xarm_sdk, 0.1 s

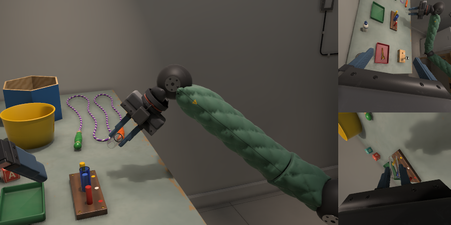R 975 -329 119, 62 33 -71, -71 -13 -69, 24. L 807 172 292, 22 -72 -66, -75 -56 36, 110. Camera 472 396 518, 41 -84 -35, -90 -44 -1
right.set_servo_cartesian([975.0, -329.0, 119.4, -135.8, 8.8, -70.8])
right.set_gripper_position(186)
left.set_servo_cartesian([807.4, 172.0, 291.5, 151.6, -41.1, -33.7])
left.set_gripper_position(850)

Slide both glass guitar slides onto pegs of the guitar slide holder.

right.set_servo_cartesian([975.2, -328.3, 119.8, -141.7, 25.9, -91.3])
right.set_gripper_position(133)
left.set_servo_cartesian([807.2, 171.8, 291.7, 151.6, -41.1, -33.8])
